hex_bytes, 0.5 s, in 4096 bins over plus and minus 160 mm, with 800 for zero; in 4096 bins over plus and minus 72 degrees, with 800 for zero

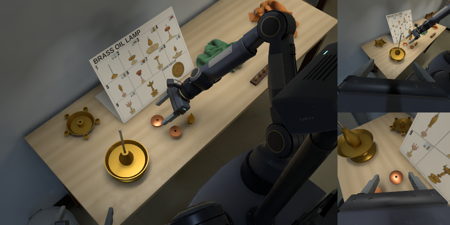R -25 1125 741, -66 73 -18, -25 1 97, 83. L -205 862 267, 3 54 84, 100 0 -3, 110. Base. Camera 1199, 0 84 55, 100 0 0

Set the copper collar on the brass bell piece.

77484287B7CA7E583A3E67FC7FE7FD800800800000800800800
